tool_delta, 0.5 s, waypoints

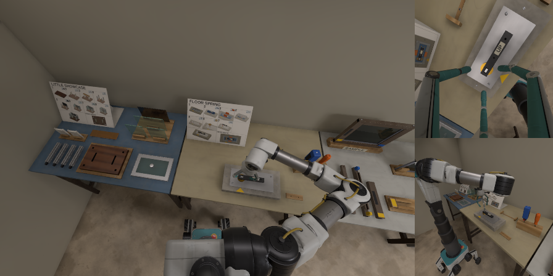R 204 1010 351, 0 99 14, -16 14 -98, 76, tips 0 -43 200, 40 23 200, -40 23 200. Base. Camera 1159, 0 87 50, 100 1 0

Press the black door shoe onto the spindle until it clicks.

R498488431515498500505t500496500i501501500m498501500 B500500500
